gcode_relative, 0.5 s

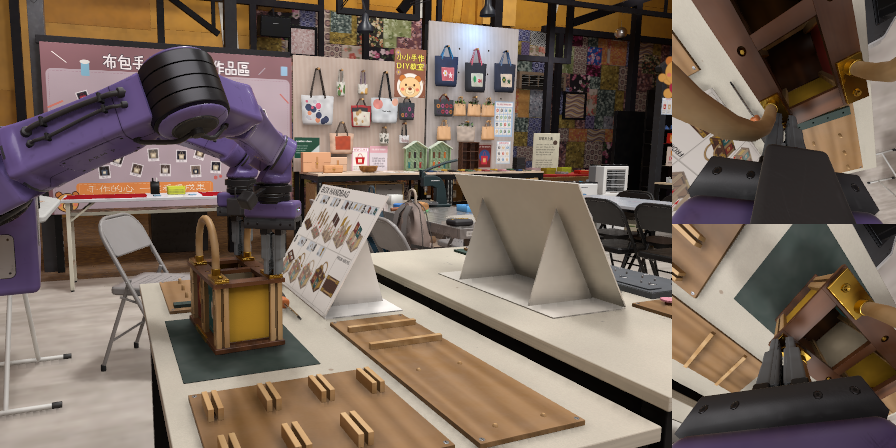R 508 -133 144, 0 0 -100, -77 64 0, 8. L 514 66 144, 0 0 -100, -77 64 0, 8. Base. Camera 143 -1082 363, 46 88 -14, 89 -46 0

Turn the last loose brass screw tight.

T1 G91 G1 X0.0 Y0.0 Z0.0 A-0.3 B-0.1 C56.7 S14.9
T2 G91 G1 X0.2 Y0.1 Z0.0 A-0.1 B-0.1 C56.9 S14.9
